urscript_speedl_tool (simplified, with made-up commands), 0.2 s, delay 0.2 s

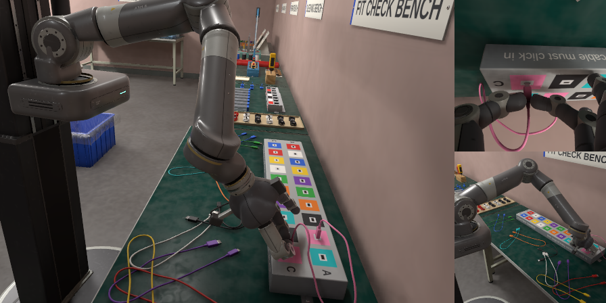R 156 450 585, 61 79 8, 1 -11 99, 5, tips 0 -18 159, 30 94 177, 0 10 161, -30 94 177. Base. Camera 1280, 2 39 92, 100 -6 0

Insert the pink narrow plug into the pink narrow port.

speedl(in_tool([0.004, -0.001, 0.004, 0.00, 0.00, 0.00]), a=5)
rq_move(255)
set_thumb([0.000, 0.005, -0.005])
set_index([0.000, 0.000, 0.000])
set_middle([0.000, -0.010, -0.005])
set_ring([0.000, 0.000, 0.000])
set_base([0.000, 0.000, 0.00])
